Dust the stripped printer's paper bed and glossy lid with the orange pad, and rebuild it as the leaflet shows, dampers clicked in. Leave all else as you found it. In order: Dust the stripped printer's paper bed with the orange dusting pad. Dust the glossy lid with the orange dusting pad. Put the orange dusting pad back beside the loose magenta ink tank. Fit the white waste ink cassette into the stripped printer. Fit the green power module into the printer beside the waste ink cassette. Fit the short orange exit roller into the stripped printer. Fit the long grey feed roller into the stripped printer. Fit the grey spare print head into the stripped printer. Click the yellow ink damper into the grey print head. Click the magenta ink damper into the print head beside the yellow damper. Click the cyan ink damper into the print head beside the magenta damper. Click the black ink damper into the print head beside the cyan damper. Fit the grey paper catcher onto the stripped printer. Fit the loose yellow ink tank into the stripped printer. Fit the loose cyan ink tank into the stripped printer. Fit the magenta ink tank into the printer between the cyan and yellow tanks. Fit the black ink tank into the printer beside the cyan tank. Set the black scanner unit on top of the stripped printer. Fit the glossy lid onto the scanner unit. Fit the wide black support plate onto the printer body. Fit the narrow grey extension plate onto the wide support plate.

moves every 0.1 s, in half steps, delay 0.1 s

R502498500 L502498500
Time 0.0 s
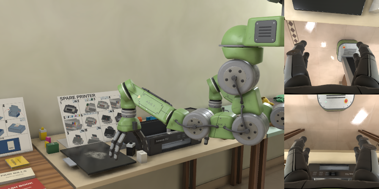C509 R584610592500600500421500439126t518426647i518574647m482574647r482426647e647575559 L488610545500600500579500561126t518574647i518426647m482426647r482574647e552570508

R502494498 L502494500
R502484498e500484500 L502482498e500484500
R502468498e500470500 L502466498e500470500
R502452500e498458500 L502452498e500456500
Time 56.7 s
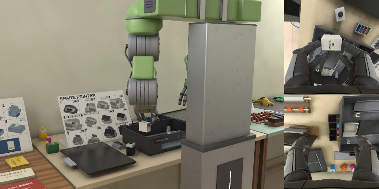C509 R572588696500600500418500443126t518426647i518574647m482574647r482426647e580547622 L506601631499600500422500563045t519530647i518468647m482481644r482518644e504560558

L505532514500536500500t500495499i500508499m500495501r500505501e501514514
L503554512500532498500t500494499i500509498m500498500r500502500e502520504
L501568506502522498500
L500570500502510500500t500491498i500513497m500504499r500496499
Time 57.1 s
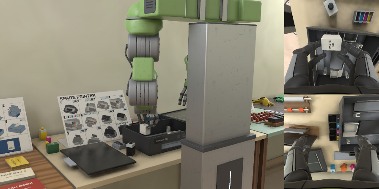C509 R572588696500600500418500443126t518426647i518574647m482574647r482426647e580548622 L507609635500600499441501580046t519530647i518468647m482477645r482523645e504564559

L500554498t500488497i500517496m500508498r500492498
L500534498i500518496m500508498r500492498
L500516498t500489497i500516496m500504499r500496499
L500510496t500491498i500513497m500498501r500502501
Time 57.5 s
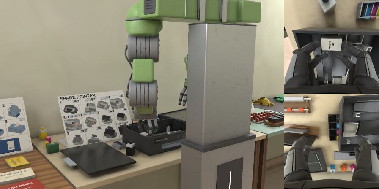C509 R572588696500600500418500443126t518426647i518574647m482574647r482426647e580548622 L507619635499600500442500582045t519530647i518469647m482484644r482516644e504568559

Lt500493499i500511498m500495502r500505502
Lt500494499i500509499m500494502r500506502
Lt500495499i500508499m500494501r500506501
Li500507499
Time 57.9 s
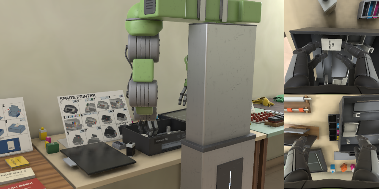C509 R572588696500600500418500443126t518426647i518574647m482574647r482426647e580548622 L507620635499600500442500582046t519530647i518468647m482479645r482521645e504568558

Lt500495499i500507499m500496501r500504501
Lt500493499i500509498m500501500r500499500
Lt500490498i500514497m500506499r500494499
Li500515497m500507498r500493498
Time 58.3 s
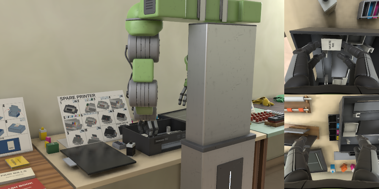C509 R572588696500600500418500443126t518426647i518574647m482574647r482426647e580548622 L507620635499600500442500582046t519530647i518468647m482476646r482523646e504568558

Lt500491498i500514497m500504499r500496499
Lt500493498i500511498m500499500r500501500
L498500498t500494499i500509498m500495501r500505501
L496506498500502500500t500495499i500508499m500495501r500505501
L496512498i500507499m500495501r500505501
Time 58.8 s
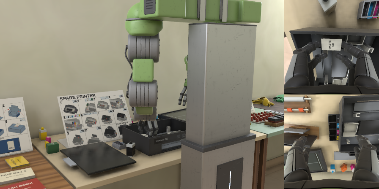C509 R572588696500600500418500443126t518426647i518574647m482574647r482426647e580548622 L507621635499600500442500582046t519530647i518468647m482479645r482521645e504569558

L498518496t500495499
L498522496t500494499i500509498m500501500r500499500
L500522498t500491498i500513497m500505499r500495499
L500518498t500490497i500515496m500507498r500493498
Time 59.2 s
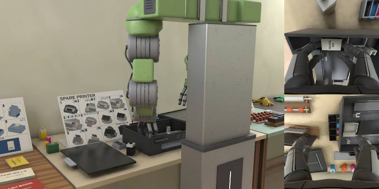C509 R572588696500600500418500443126t518426647i518574647m482574647r482426647e580548622 L506625635499600500443500582046t519530647i518468647m482476646r482524646e504570558

L500512498t500490498i500514497
L500506498t500492498i500512498m500501500r500499500
Lt500494499i500510498m500496501r500504501
Li500508499m500495502r500505502
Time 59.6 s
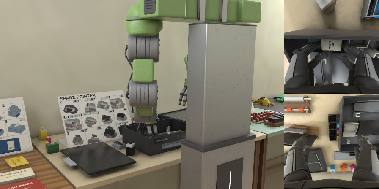C509 R572588696500600500418500443126t518426647i518574647m482574647r482426647e580548622 L507627635499600500443500582045t519530647i518469647m482482644r482518644e504571558

Lt500495499m500495501r500505501
Li500507499
Lt500496499i500505499
Lt500499500i500502500m500501500r500499500
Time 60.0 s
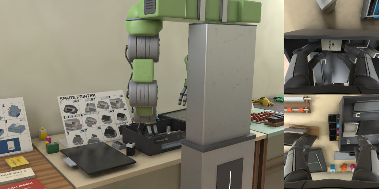C509 R572588696500600500418500443126t518426647i518574647m482574647r482426647e580548622 L507627635499600500443500582048t519531647i518467647m482477646r482523646e504571558

Lt500501500i500499500
Lt500501500i500499500m500501500r500499500
Lt500502500i500498500m500498500r500502500
Lt500502500i500498500m500497500r500503500
Lt500505500i500495500m500492500r500508500
Lt500509500i500490500m500485501r500515501
Li500492500m500486501r500514501
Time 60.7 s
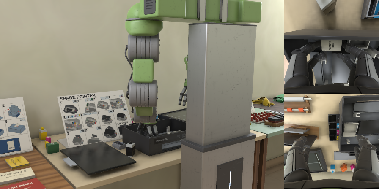C509 R572588696500600500418500443126t518426647i518574647m482574647r482426647e580548622 L507627635499600500443500582053t519534647i518465647m482474646r482526646e504571558

Lt500504499i500496499
Li500500499r500505500
Li500501500m500498500
hold
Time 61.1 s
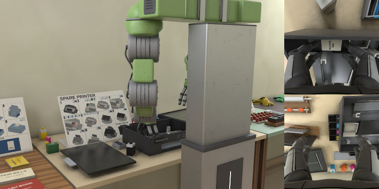C509 R572588696500600500418500443126t518426647i518574647m482574647r482426647e580548622 L507627635499600500443500582067t519541646i518458646m482460647r482540647e504571558

hold
L498488498t500503500i500498500m500496500r500504500
L498472498
L500446498
L498430498r500501500
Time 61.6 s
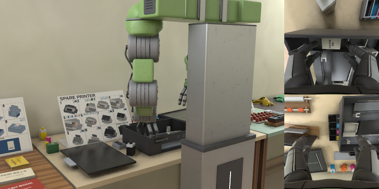C509 R572588696500600500418500443126t518426647i518574647m482574647r482426647e580548622 L506622635499600500443500582071t519544646i518457647m482456647r482544647e504569558

L492432497500498500500i500499500
L478444496500492500500
L450458493502482500500
L424470493504474502500
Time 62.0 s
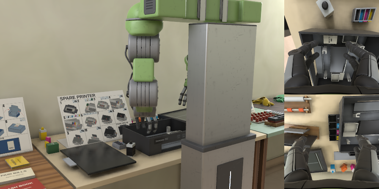C509 R572588696500600500418500443126t518426647i518574647m482574647r482426647e580548622 L502610635499600501438499579071t519544646i518456647m482456647r482544647e503564558

Re500498502 L404482491506468503500e476504494
L396488490508464503500
L392496490508462503500
L392496490508462505500
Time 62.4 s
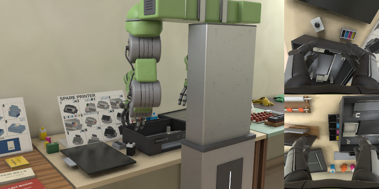C509 R571588696500600500418500443126t518426647i518574647m482574647r482426647e580547622 L484608634498600505423495564071t519544646i518456647m482456647r482544647e499565557

L392500490508462503500
L392500490508462503500
L392500490508462503500
L392498492508462503500
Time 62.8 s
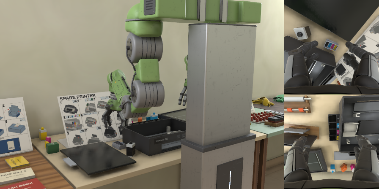C509 R572588696500600500418500443126t518426647i518574647m482574647r482426647e580547622 L459608632494599509408491537071t519544646i518456647m482456647r482544647e491565557

L394498490510462501500
L394498490510462501500
L396498490510464501500
L396498492510464501500
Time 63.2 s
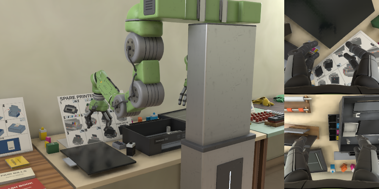C509 R571588695500600500418500443126t518426647i518574647m482574647r482426647e580547622 L437607631492599513401490511071t519544646i518456647m482456647r482544647e483564560

L396500490510464501500
L396498492510464499500
L396498492512464499500
L396498492512464499500
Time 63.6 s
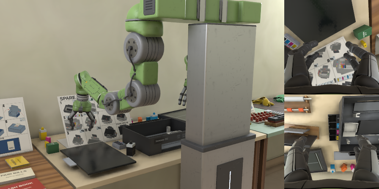C509 R571588695500600500418500443126t518426647i518574647m482574647r482426647e580547622 L418608630490598517401492489071t519544646i518456647m482456647r482544647e476562562

L398500491512464499500
L398500493512464499500
L402504493510464497500
L406510493510466497500
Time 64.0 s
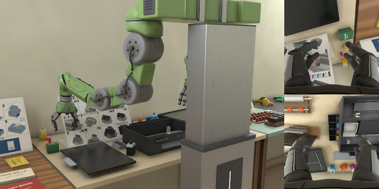C509 R571588695500600500418500443126t518426647i518574647m482574647r482426647e580547622 L395608629487597522408496460071t519544646i518456647m482456647r482544647e461557565

L422518493510474499500
L442522495508480501500
L468522497504488500500
L486520499
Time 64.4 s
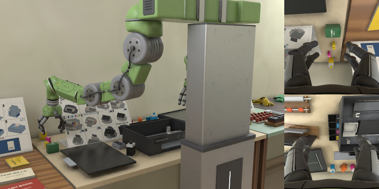C509 R571588695500600500418500443126t518426647i518574647m482574647r482426647e580547622 L381613628485596524415500447072t519544646i518456647m482456647r482544647e453553566

L500516500
L502508500
L504502500
hold
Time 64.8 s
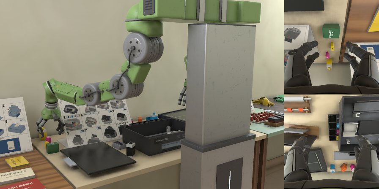C509 R571588695500600500418500443126t518426647i518574647m482574647r482426647e580547622 L381615628484596524416500446072t519544646i518456647m482456647r482544647e453554566

hold
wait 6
L504512498502498500500
L504528498
L506548497502498500500
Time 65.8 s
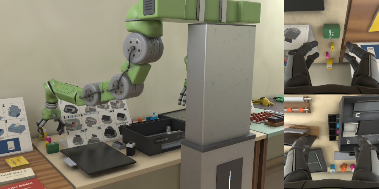C509 R571588695500600500418500443126t518426647i518574647m482574647r482426647e580547622 L382617628484596525416500446072t519544646i518456647m482456647r482544647e454555566

L504554496502498500500
L506550497
L502530498
L502516500
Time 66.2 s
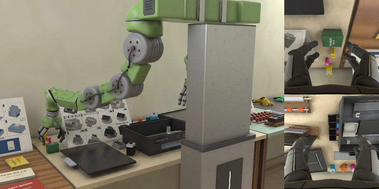C509 R571588695500600500418500443126t518426647i518574647m482574647r482426647e580547622 L382626628484596525416501445072t519544646i518456647m482456647r482544647e454557566

L500508498
hold
hold
hold
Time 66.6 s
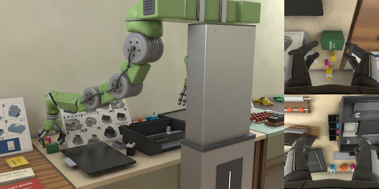C509 R571588695500600500418500443126t518426647i518574647m482574647r482426647e580547622 L382629628484595525416501445072t519544646i518456647m482456647r482544647e454557566

Lt500494500i500506500m500505500r500494500
Lt500489500i500511500m500511500r500489500
Lt500488500i500512500m500512500r500488500
Lt500488500i500512500m500512500r500488500
Lt500502500i500500499m500512500r500488500
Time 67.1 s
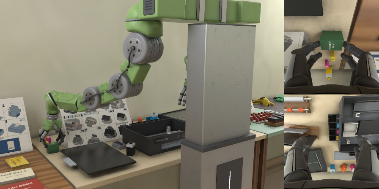C509 R571588695500600500418500443126t518426647i518574647m482574647r482426647e580547622 L382629628484595525416501445053t519534647i518465647m482466647r482533647e454557566

Lt500494499i500510498m500508498r500492498
Lt500480494i500530491m500523491r500477491
L502498498t500467488i500544482m500536482r500464482
L502492498t500465485i500548477m500534481r500466481
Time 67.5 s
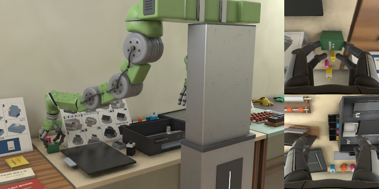C509 R571588695500600500418500443126t518426647i518574647m482574647r482426647e580547622 L382629628484595525416501445050t519532646i518467646m482493639r482507639e454558566

L502482498t500462484i500552475m500522488r500478488
L502468498t500462485m500520490r500481490
L502456498500498502500
L502456498i500552475r500480489
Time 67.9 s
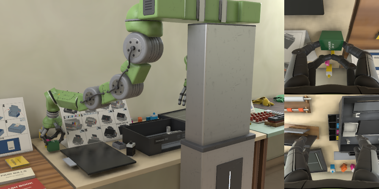C509 R571588695500600500418500443126t518426647i518574647m482574647r482426647e580547622 L382624628483595525417500445049t519531646i518466646m482495639r482505639e455557566

L502466498
L500480498
L500488498
hold
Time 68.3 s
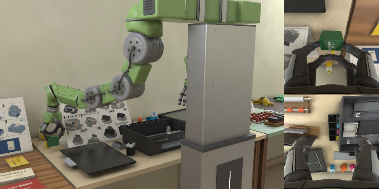C509 R571588695500600500418500443126t518426647i518574647m482574647r482426647e580547622 L382619628483595525417500444049t519531646i518466646m482495639r482505639e455556565

hold
hold
hold
L502484498
L502466498
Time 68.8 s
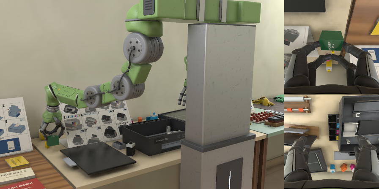C509 R571588695500600500418500443126t518426647i518574647m482574647r482426647e580547622 L382618628483595525417500444049t519531646i518466646m482495639r482505639e455556565

L502438498
L504418500498502500500
L516418503498506500500
L534438505496514498500
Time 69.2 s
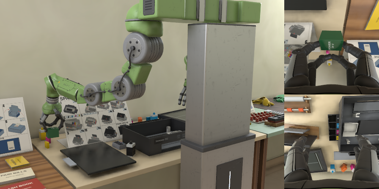C509 R571588695500600500418500443126t518426647i518574647m482574647r482426647e580547622 L383604628483595525416499446049t519531646i518466646m482495639r482505639e455552566

L559466509494524497500
L579482517494532497500
L594496521494536497500
L598498521494538497500
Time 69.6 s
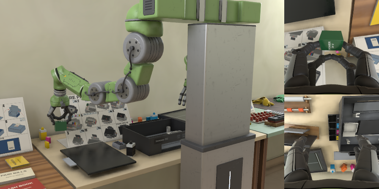C509 R571588695500600500418500443126t518426647i518574647m482574647r482426647e580547622 L398600631489596524407498463049t519531646i518466646m482495639r482505639e462553566

L601500519492540497500
L598498521494542497500
L598498521496540498500
L598498521496540498500
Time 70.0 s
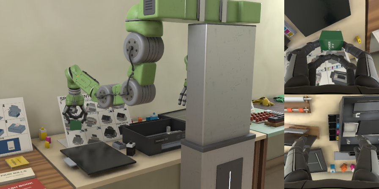C509 R571588695500600500418500443126t518426647i518574647m482574647r482426647e580547622 L415600635495597522401498487049t519531646i518466646m482495639r482505639e469556566

L599500519496540496500
L598500521498540496500
L596500521498540496500
L595498519498540496500
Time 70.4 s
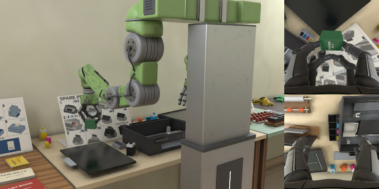C509 R571588695500600500418500443126t518426647i518574647m482574647r482426647e580547622 L438600640503598520402500518049t519531646i518466646m482495639r482505639e478558565

L595498519500538496500
L595498519500538496500
L595498519500538496500
L594498521503538494500
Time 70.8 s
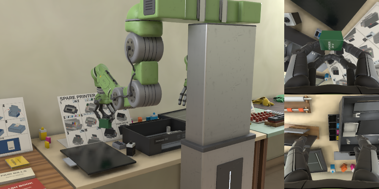C509 R571588696500600500418500443126t518426647i518574647m482574647r482426647e580547622 L457600644511598518410501544049t519531646i518466646m482495639r482505639e485558566

L593500519503538494500
L591498518504538496500
L591496518504536496500
L591498516505536494500
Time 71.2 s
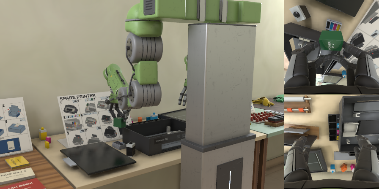C509 R571588696500600500418500443126t518426647i518574647m482574647r482426647e580547622 L474600648517597517423502564049t519531646i518466646m482495639r482505639e489558566

L585502516507534495500
L577508515507532495500
L555530511504522496500
L534554505502514498500
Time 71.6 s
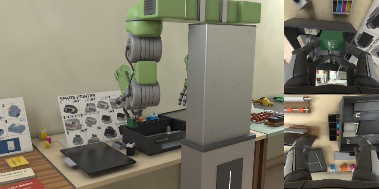C509 R572588696500600500418500443126t518426647i518574647m482574647r482426647e580547622 L491601651524596516440502580049t519531646i518466646m482495639r482505639e493559568

L514572499
L504572496
L500554496
L500534496502500500500
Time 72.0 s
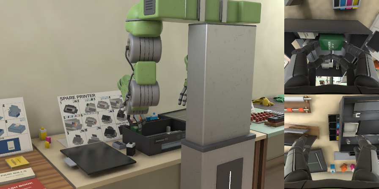C509 R571588696500600500418500443126t518426647i518574647m482574647r482426647e580547622 L494616652525596515443502582049t519531646i518466646m482495639r482505639e495565567

L500516498
L498508496
L498502498
hold
